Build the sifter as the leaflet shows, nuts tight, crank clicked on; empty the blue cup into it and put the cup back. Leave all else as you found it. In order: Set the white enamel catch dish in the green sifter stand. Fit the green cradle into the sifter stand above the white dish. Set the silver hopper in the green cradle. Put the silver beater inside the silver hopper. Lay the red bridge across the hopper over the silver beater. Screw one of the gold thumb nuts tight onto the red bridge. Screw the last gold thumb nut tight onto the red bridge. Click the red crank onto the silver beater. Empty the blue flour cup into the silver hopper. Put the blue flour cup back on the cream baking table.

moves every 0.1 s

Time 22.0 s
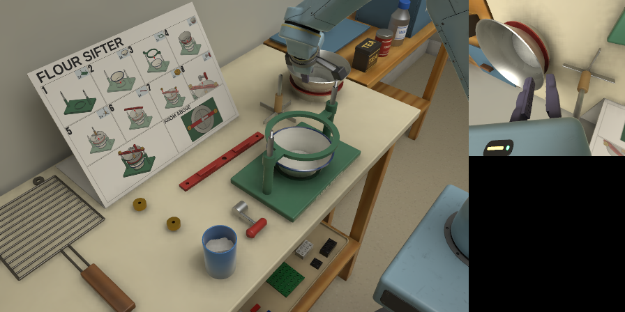C542 R545648487519589542460546421020e571549417

R505519510500500499500
R506521512
R506517512
R505510510501500500480
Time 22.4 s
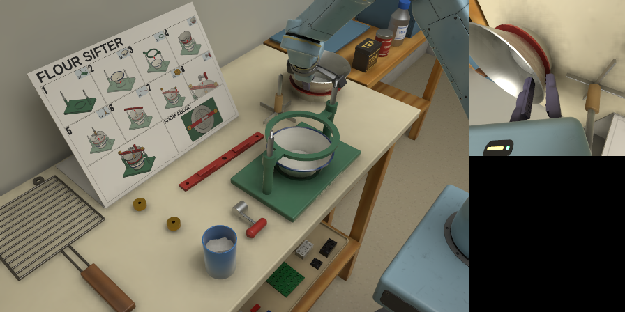C542 R548657492520589542461546421020e568554422

R503505506
R501501502500500500500
hold
hold
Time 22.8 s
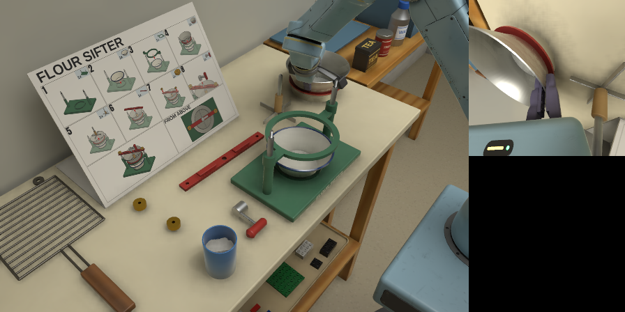C542 R549658493520589542460546421003e568554423

hold
hold
hold
R499491500
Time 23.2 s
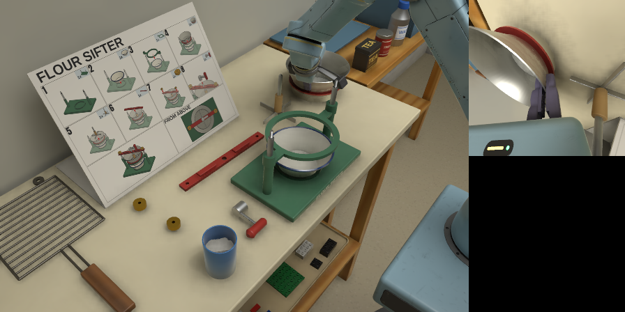C542 R549658493520589542460546421003e568554423

R499480499500501500500
R497467497500503500500
R493458493500505500500
R487454486501509500500
